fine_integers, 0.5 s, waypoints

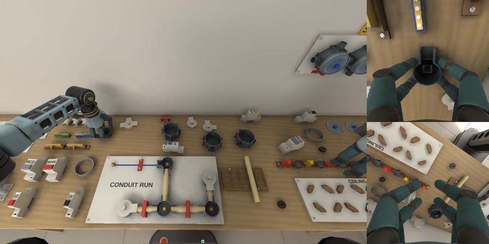R 299 -443 1071, 0 1 -100, -48 87 1, 22, tips 18 -19 131, 19 19 131, -19 19 131, -19 -19 131. L 539 361 873, 0 0 -100, 100 -3 0, 33, tips 19 24 131, 19 -26 131, -19 -26 131, -19 24 131. Base. Head 0 52. Camera 128 -1 1477, 61 0 -79, 0 -100 0
29948,-44267,107100,-7847,30391,102,2159,1832,-1886,13111,1857,1894,13120,-1857,1879,13103,-1857,-1913,13085,53912,36137,87326,-22576,-21827,-8,3343,1880,2358,13122,1857,-2605,13106,-1857,-2564,13134,-1857,2376,13095,0,0,0,-14,9087

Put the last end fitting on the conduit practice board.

29890,-44326,107139,-7848,30393,105,2117,1828,-1891,13108,1857,1902,13115,-1857,1889,13098,-1857,-1922,13079,53733,36022,91366,-22536,-21847,21,1727,1873,1139,12728,1857,-731,12528,-1857,-667,12556,-1857,728,12614,6,-4,0,-15,9085
